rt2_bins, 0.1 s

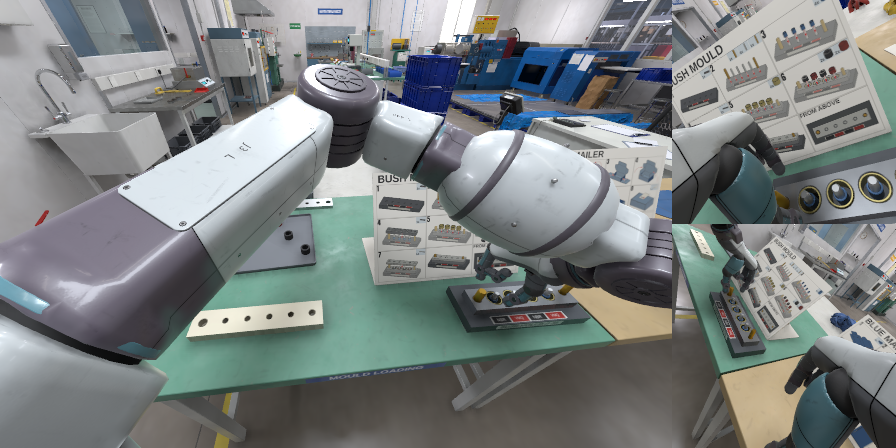R 777 -587 1033, 0 1 -100, 35 94 1, 45, tips 21 13 153, 21 103 155, 9 54 93. L 649 -158 945, 2 1 -100, -68 -74 -2, 32, tips 22 -22 153, 22 -93 155, 9 -55 86. Base. Head 26 40. Camera 222 36 1375, 70 33 -64, 43 -90 0

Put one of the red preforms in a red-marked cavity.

0 128 128 128 128 128 128 158 128 128 128 128 128 128 128 128 128 121 144 133 128 128 124 189 128 128 128 128 128 128 128 128 129 128 128 128 128 128
